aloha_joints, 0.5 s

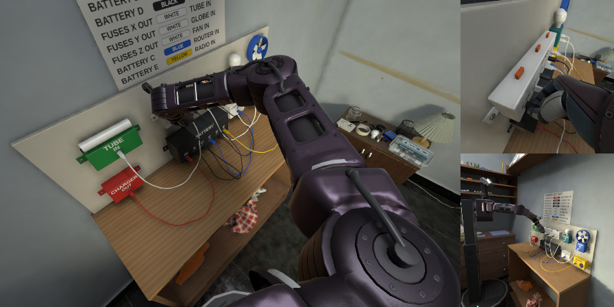R joints 89 36 -110 79 54 -69 151, 645 -221 1028, 46 26 -85, 17 -96 -20, 1, tips 14 30 104, 15 49 105, 5 38 52, -8 36 47, -18 35 43. Torso joints 783. Base. Head -37 50. Camera 112 -49 1500, 51 -38 -77, -60 -80 0
[1.560, 0.620, -1.920, 1.383, 0.939, -1.207, 2.632, 0.01, 0.014, 0.030, 0.104, 0.015, 0.049, 0.105, 0.005, 0.038, 0.052, -0.008, 0.036, 0.047, -0.018, 0.035, 0.043, 0.783, 0.000, 0.000, 0.000, -0.648, 0.880]

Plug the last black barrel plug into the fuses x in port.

[1.560, 0.623, -1.919, 1.388, 0.937, -1.207, 2.633, 0.08, 0.014, 0.024, 0.104, 0.014, 0.053, 0.105, 0.005, 0.038, 0.052, -0.008, 0.036, 0.047, -0.018, 0.035, 0.043, 0.783, 0.000, 0.000, 0.000, -0.648, 0.879]
